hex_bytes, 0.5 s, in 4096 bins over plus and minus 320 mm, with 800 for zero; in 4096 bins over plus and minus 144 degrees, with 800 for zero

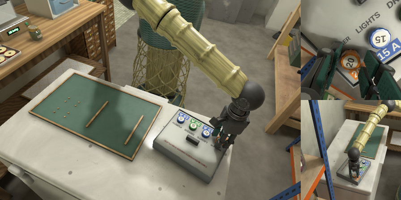R 305 616 390, 0 100 0, 2 0 100, 38. Base. Camera 694, 5 73 68, 100 -7 0

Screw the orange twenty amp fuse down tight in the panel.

8018018037FF800635A8E800800800
